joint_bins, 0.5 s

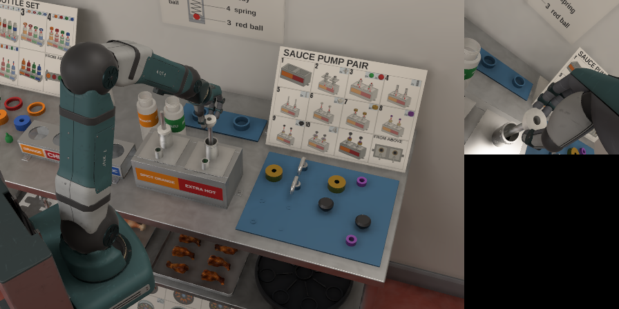R joints -24 11 125 8 0, 502 210 244, 0 0 -100, 92 40 0, 31, tips 15 21 124, 22 67 126, 4 67 126. Torso joints 673. Base. Camera -166 -826 1350, 41 57 -71, 80 -61 -3

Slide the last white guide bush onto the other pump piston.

128 151 135 97 128 42 128 128 128 128 128 128 128 128 128 128 128 128 128
